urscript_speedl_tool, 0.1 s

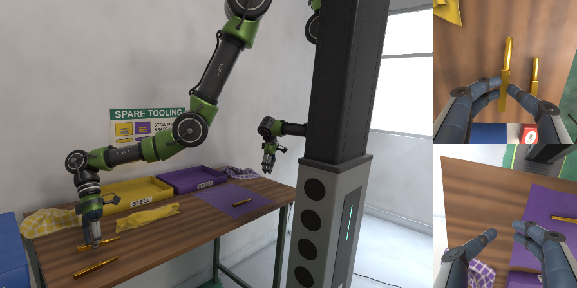R 278 381 1230, 0 100 0, -55 0 -84, 25, tips 0 -21 145, 12 20 146, -12 20 147. L -347 457 686, 0 100 0, 63 0 -78, 7, tips 0 11 144, 12 -13 146, -12 -14 146. Base. Camera 1344, 1 21 98, 100 -4 0

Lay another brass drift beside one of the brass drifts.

speedl(in_tool([0.000, 0.000, 0.000, 0.00, 0.00, 0.00]), a=5) # right
rq_move(205) # right
set_thumb([0.000, 0.000, 0.000]) # right
set_index([0.000, 0.000, 0.000]) # right
set_middle([0.000, 0.000, 0.000]) # right
speedl(in_tool([0.223, -0.004, -0.022, 0.06, -0.02, -0.04]), a=5) # left
rq_move(255) # left
set_thumb([0.000, 0.000, 0.000]) # left
set_index([0.000, 0.000, 0.000]) # left
set_middle([0.000, 0.000, 0.000]) # left
set_base([0.000, 0.000, 0.00])
